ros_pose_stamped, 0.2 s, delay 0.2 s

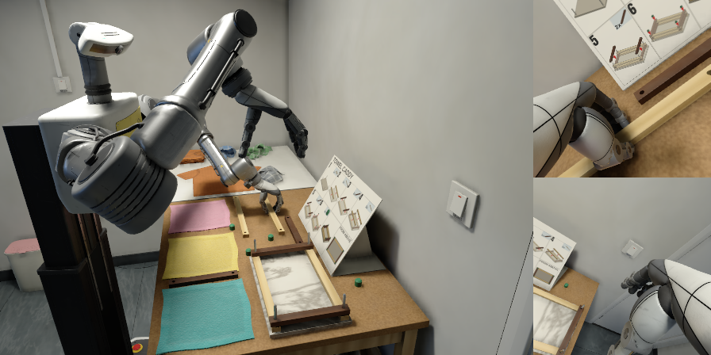R 499 -258 515, 0 0 -100, 100 0 0, 104, tips 9 -10 133, 25 112 135, 7 113 135, -11 113 131. L 524 385 23, 0 -1 -100, -99 -13 0, 19, tips 16 -34 134, 25 -70 135, 6 -69 135, -11 -68 131. Base. Camera 465 -1010 771, 3 92 -39, 100 -4 -2
right_pose: {position: {x: 0.4991, y: -0.2582, z: 0.5153}, orientation: {x: -0.707, y: -0.707, z: 0.001, w: 0.001}}
right_gripper: {position: 0.1037}
right_thumb: {thumb_x: 0.0088, thumb_y: -0.0099, thumb_z: 0.1331}
right_index: {index_x: 0.0249, index_y: 0.1122, index_z: 0.1349}
right_middle: {middle_x: 0.0065, middle_y: 0.1127, middle_z: 0.1353}
right_ring: {ring_x: -0.0114, ring_y: 0.1131, ring_z: 0.1314}
left_pose: {position: {x: 0.5235, y: 0.3852, z: 0.0230}, orientation: {x: 0.750, y: -0.661, z: 0.003, w: 0.001}}
left_gripper: {position: 0.0189}
left_thumb: {thumb_x: 0.0159, thumb_y: -0.0344, thumb_z: 0.1337}
left_index: {index_x: 0.0246, index_y: -0.0698, index_z: 0.1349}
left_middle: {middle_x: 0.0065, middle_y: -0.0693, middle_z: 0.1350}
left_ring: {ring_x: -0.0109, ring_y: -0.0684, ring_z: 0.1311}
base: {forward: 0.0000, left: 0.0000, turn_left: 0.000}

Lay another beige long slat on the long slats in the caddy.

right_pose: {position: {x: 0.4987, y: -0.2583, z: 0.5154}, orientation: {x: -0.707, y: -0.707, z: 0.000, w: 0.002}}
left_pose: {position: {x: 0.5243, y: 0.3861, z: 0.0699}, orientation: {x: 0.751, y: -0.661, z: 0.003, w: 0.000}}
left_gripper: {position: 0.0041}
left_thumb: {thumb_x: 0.0159, thumb_y: -0.0515, thumb_z: 0.1284}
left_index: {index_x: 0.0234, index_y: -0.0613, index_z: 0.1324}
left_middle: {middle_x: 0.0065, middle_y: -0.0643, middle_z: 0.1330}
left_ring: {ring_x: -0.0109, ring_y: -0.0658, ring_z: 0.1300}
